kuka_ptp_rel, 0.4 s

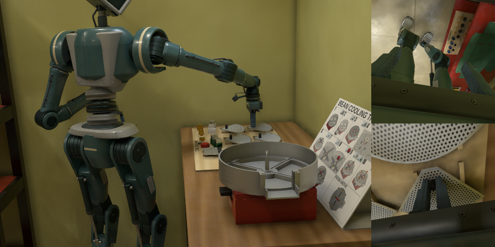R joints 61 45 -73 47 -102 74 -117, 542 -456 37, 0 -1 -100, 89 46 0, 11. L joints -22 14 -12 135 22 -105 50, 227 156 37, 0 -24 -97, 44 -87 22, 110. Torso joints 485. Base. Camera -1364 -1094 549, 86 45 -24, 46 -89 -5

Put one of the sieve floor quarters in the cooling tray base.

R: PTP_REL {A1 1.06, A2 1.60, A3 0.08, A4 2.91, A5 -0.06, A6 1.69, A7 1.31}
R: GRIP(0.1)
L: PTP_REL {A1 -0.10, A2 0.03, A3 0.04, A4 0.06, A5 0.02, A6 0.07, A7 -0.03}
